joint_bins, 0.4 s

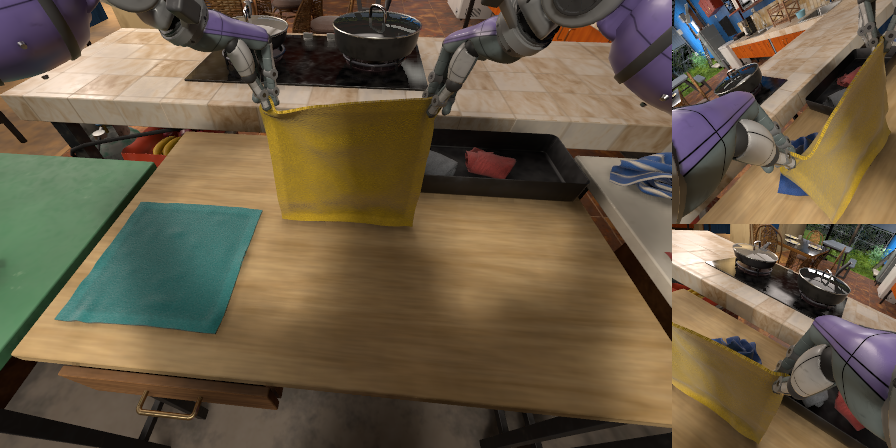R joints 112 49 -72 96 -106 65 -133, 611 -150 1082, 2 29 -96, 99 10 5, 0, tips 15 40 125, 23 52 126, 5 51 126, -13 47 122. L joints 126 43 -93 85 97 -49 10, 630 111 1082, 4 -20 -98, -83 54 -14, 0, tips 15 -41 126, 21 -54 127, 4 -51 127, -13 -47 122. Torso joints 426. Base. Head 0 49. Camera 167 0 1306, 66 0 -75, 0 -100 0

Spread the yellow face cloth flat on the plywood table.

121 141 124 156 122 125 135 0 128 128 128 128 128 128 128 128 128 128 128 128 124 144 124 159 113 135 143 0 128 128 128 128 128 128 128 128 128 128 128 128 128 128 128 128 128 128
